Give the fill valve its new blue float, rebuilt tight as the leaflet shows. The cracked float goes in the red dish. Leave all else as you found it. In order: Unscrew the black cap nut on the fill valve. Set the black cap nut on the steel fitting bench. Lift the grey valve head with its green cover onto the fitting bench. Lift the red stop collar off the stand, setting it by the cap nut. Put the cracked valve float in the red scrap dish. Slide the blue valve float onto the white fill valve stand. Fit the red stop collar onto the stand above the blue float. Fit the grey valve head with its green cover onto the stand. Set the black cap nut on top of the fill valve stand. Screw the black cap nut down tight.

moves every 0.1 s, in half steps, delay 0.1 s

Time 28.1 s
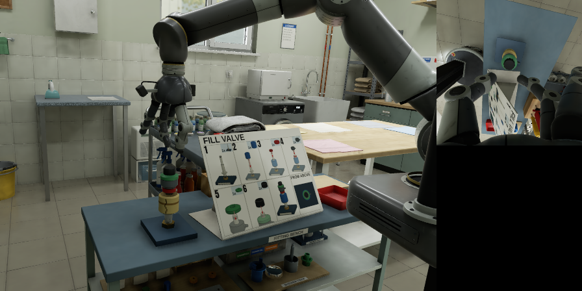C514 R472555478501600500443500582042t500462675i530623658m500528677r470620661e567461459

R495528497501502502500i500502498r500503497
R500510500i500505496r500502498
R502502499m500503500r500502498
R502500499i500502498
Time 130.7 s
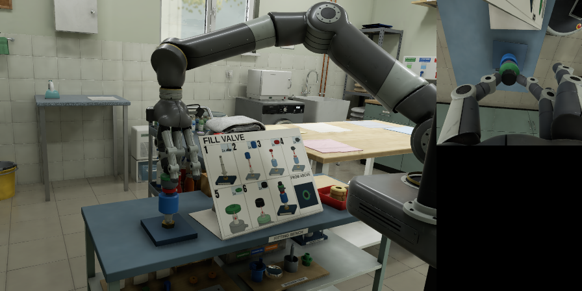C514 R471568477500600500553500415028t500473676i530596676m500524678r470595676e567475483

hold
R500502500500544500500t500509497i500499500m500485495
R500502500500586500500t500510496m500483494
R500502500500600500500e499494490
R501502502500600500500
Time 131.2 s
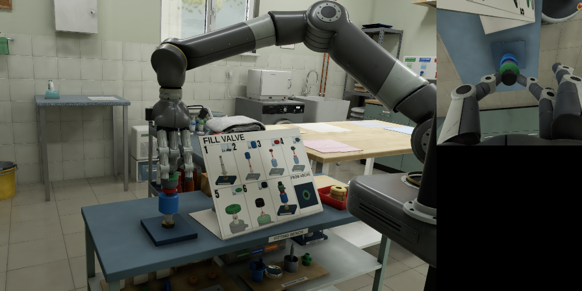C514 R471568477500600500513500401028t500473675i530595676m500524677r470595676e567474481

R501502502500600500500
R500500500500600500500
R500500500500600500500
R501500502500600500500
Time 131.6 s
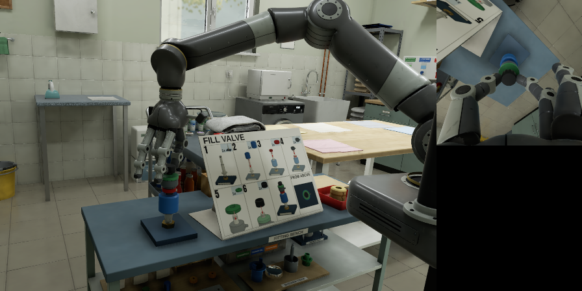C514 R471568477500600500448500414028t500473675i530595676m500524677r470595676e566472478

R501500502500600500500
R500502500500598500500e498494488
R500500500500598500500
R503500501500600500500
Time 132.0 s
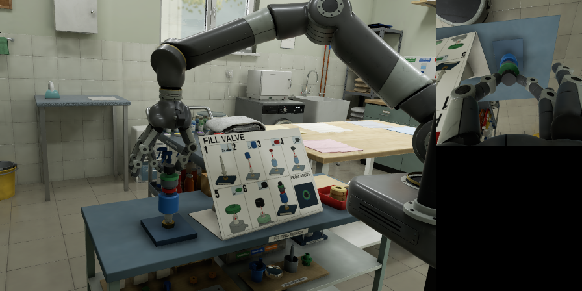C514 R471569478500600500403500475028t500472675i530595676m500524677r470595676e565470474

R502502499500600500500
R502500499500598500500
R500500500500598500500
R500500500500600500500t500508498m500488496
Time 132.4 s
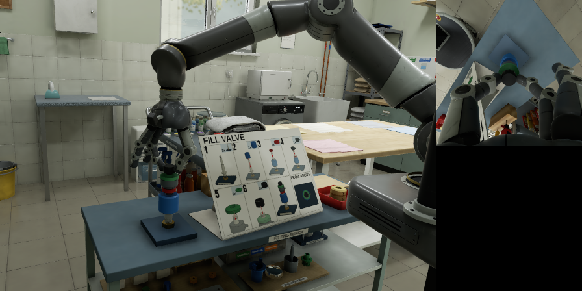C514 R471569478500600500418500557027t500473675i530595676m500524677r470595676e564467468

R502500499500600500500t500503499m500496499
R500500500500592500500t500499500m500501500
R500500500500556500500t500498500m500502500
R500500500500518500500t500497500m500503500
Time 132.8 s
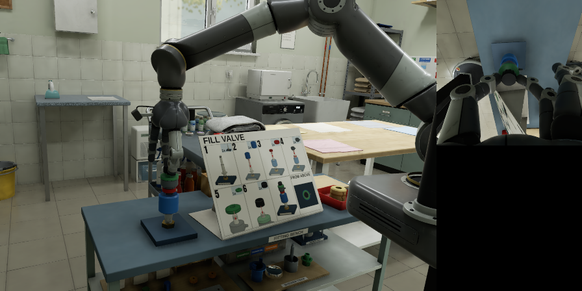C514 R472569478500600500475500597030t500471675i530595676m500525678r470595676e563466464

Rt500496500m500503500
hold
R500500500500492500500t500498500i500510495m500503500r500510495e503502510
R500500500500458500500i500517491m500503500r500517491
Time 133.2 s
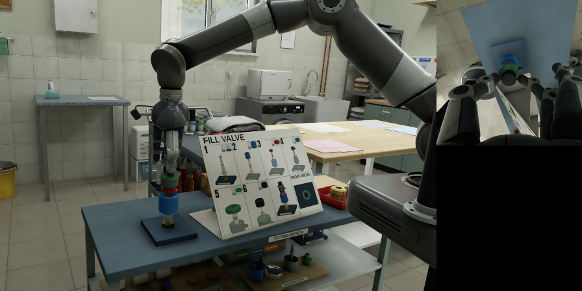C514 R471569478500600500478500598036t500468675i530595676m500528678r470595676e563466464

R501500502500420500500i500520488r500517491
R500500500500402500500t500499500i500516489r500516489
R500500500500400500500t500499501i500514490r500514489
R500500500500400500500i500510492r500511491
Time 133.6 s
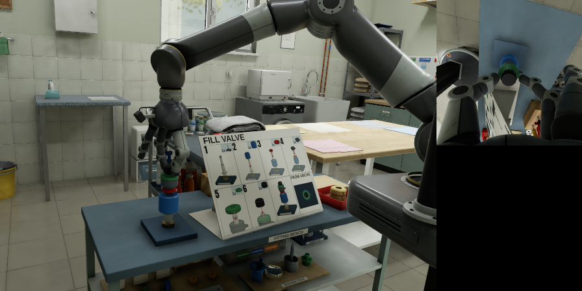C514 R471569478500600500433500574040t500467675i530614665m500531678r470613666e564467468

R500500500500400500500r500507494
R499500498500402500500r500504497
R500500500500402500500
R502500499500402500500i500501499e506510525
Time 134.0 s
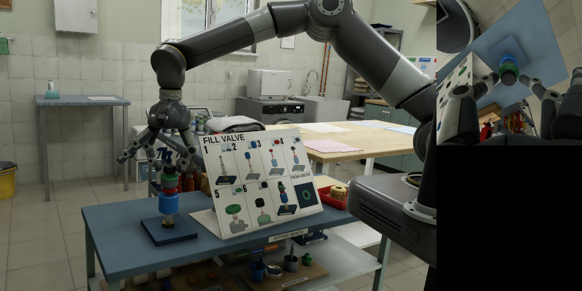C514 R471569477500600500400500506041t500466676i530624658m500531678r470624657e565469472

R502500499500402500500
R500500500500400500500
R499500498500400500500
R502500499500402500500
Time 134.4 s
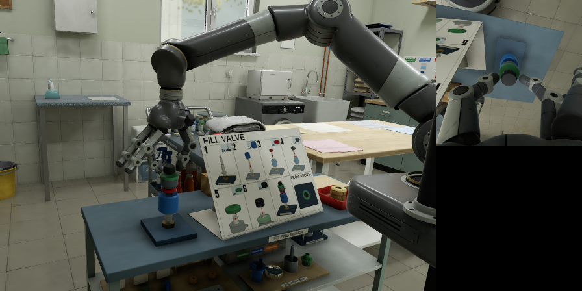C514 R471569477500600500425500434041t500466676i530625657m500531678r470625657e566471477

R503500501500402500500
R502500499500400500500
R500500500500400500500t500505500m500497501
R500500500500402500500m500496501e502514518
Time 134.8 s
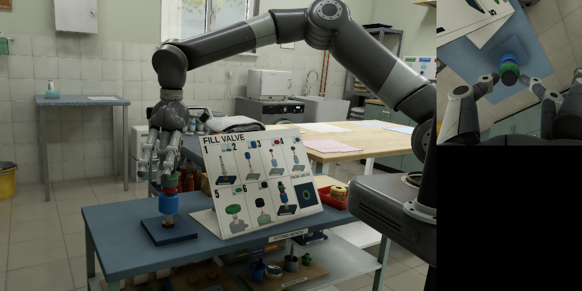C514 R472569477500600500502500400041t500466676i530625657m500531678r470625657e567473481

R503500501500410500500t500506500m500495500
R500498500500444500500t500505500m500494500
Rt500505500m500494500
R499500498500498500500t500501500m500499500
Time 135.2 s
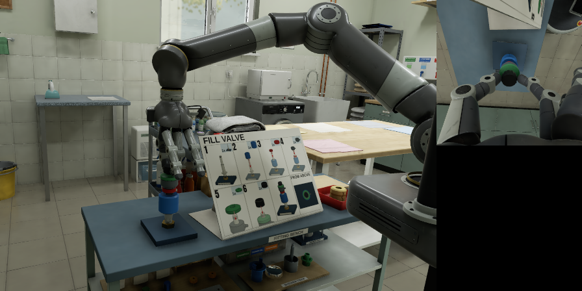C514 R472569477500600499553500415031t500472676i530625657m500526679r470625657e567475483

Rt500505498i500498502m500493497r500497502
Rt500510497i500493506m500486495r500493506
R500500500500508500500t500513495m500482493r500493506
R500498500500544500500t500512496i500492506r500492506
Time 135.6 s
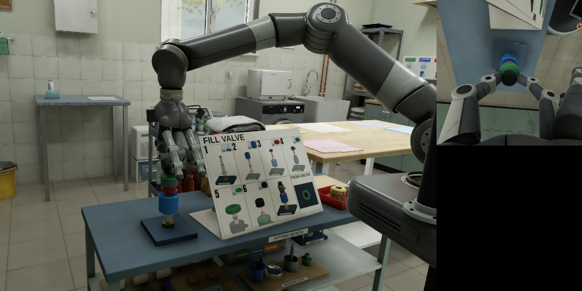C514 R472569477500600500551500414028t500473676i530620661m500525678r470620661e567475483

R500498500500580500500t500513496i500492506m500482494r500492506
R499498498500596500500t500512496i500492506r500492506
R499498498500600500500i500492505r500492505e496492487
R500498500500600500500i500492505r500492505
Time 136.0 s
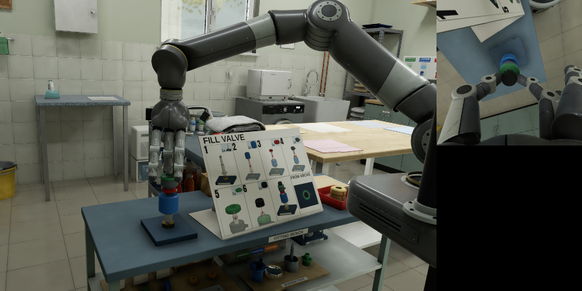C514 R471569477500600500494500400028t500473676i530612667m500525678r470612667e567473481

R500498500500600500500i500492505r500492505
R500498500500600500500i500492505r500492505
R500498500500598500500i500492505r500492505
R500498500500598500500
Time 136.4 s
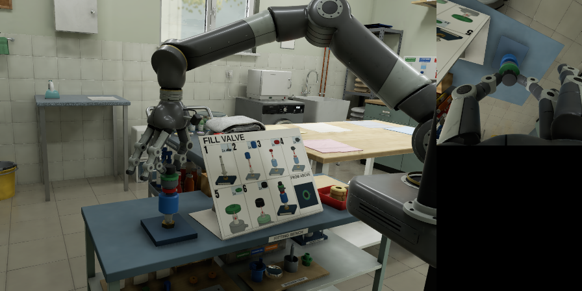C514 R471569477500600500420500440028t500473676i530601674m500524678r470601674e566471476

R498498501500600500500e498494486
R498498501500600500500
R501498502500600500500r500500499
R501498502500600500500
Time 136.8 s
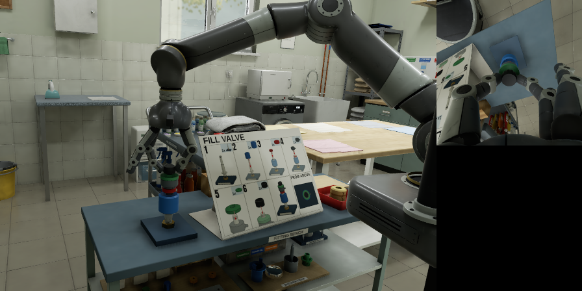C514 R471569477500600500401500513028t500473676i530598675m500524678r470597676e565469472

R501498502500600500500
R501498502500598500500r500497501
R501498502501598502500t500509497m500487496r500498501
R501498502500600500500t500503499m500495499r500499500
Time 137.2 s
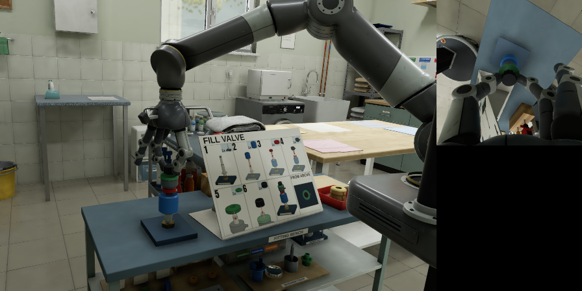C514 R471569478500600500438500578028t500473676i530598675m500524678r470596676e564467467

R501498502500592500500t500499500m500501500r500502499e498496486
R501498502500556500500t500498500m500502500
R502498499500518500500t500497500m500504500r500501500
R500500500t500497500m500504500
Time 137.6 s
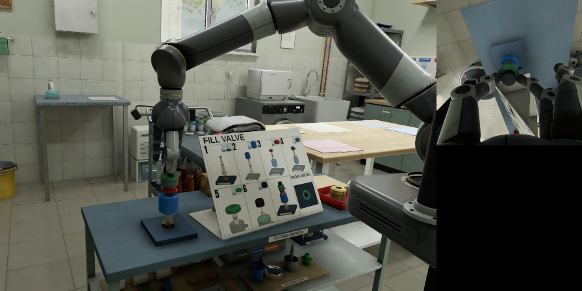C514 R472569478500600500478500598033t500470676i530598675m500527678r470598675e564466465

Rt500496500i500513492m500505500r500513493
R502500499500500500500i500516490r500517490
R502500499500478500500t500498500i500516490r500516490
R500500500500436500500i500515489r500515489
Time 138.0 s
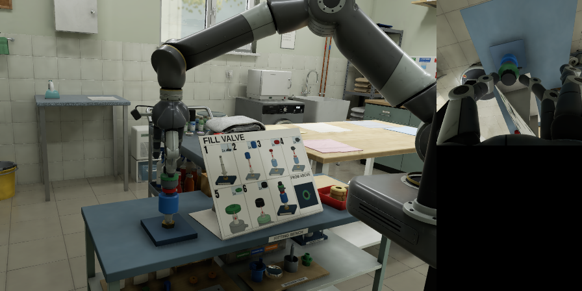C514 R472569478500600500472500596041t500466676i530612667m500531678r470612667e564466465

R500500500500408500500i500511491r500512491
R500500500500400500500i500508493
R502500499500400500500i500505496r500504496
R500500500500400500500
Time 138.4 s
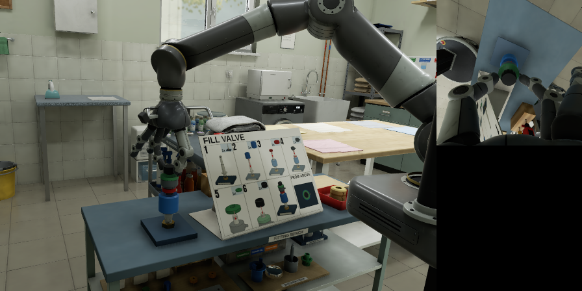C514 R471569478500600500419500559042t500466676i530623659m500531678r470624658e564467469

R499500498500402500500r500501499
R500500500500402500500r500503497
R502500499500400500500r500503497e504510526
R502500499500400500500r500505496
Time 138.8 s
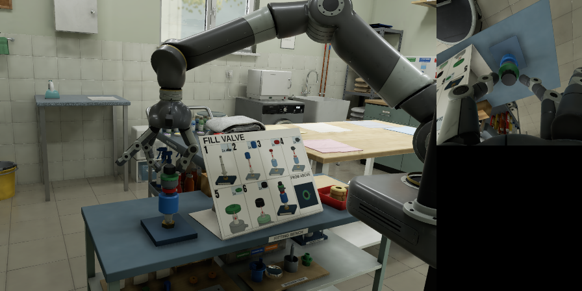C514 R471569477500600500403500477042t500466676i530625657m500531678r470621660e566470474

R500500500500402500500r500503497
R499500498500402500500
R500500500500400500500r500504496
R502500499500400500500
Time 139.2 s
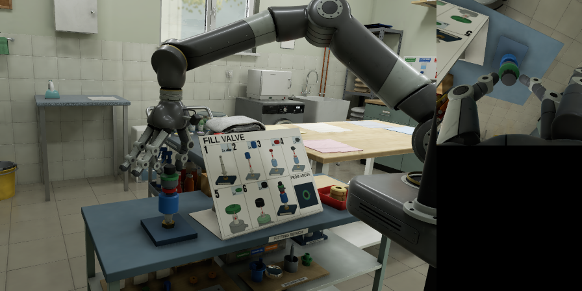C514 R471569477500600500447500415042t500466676i530625657m500531678r470620661e566472478

R502498499500402500500r500505496
R502500499500402500500r500505496
R500500500500400500500t500506500m500495500r500503497e502516518
R501500502500402500500
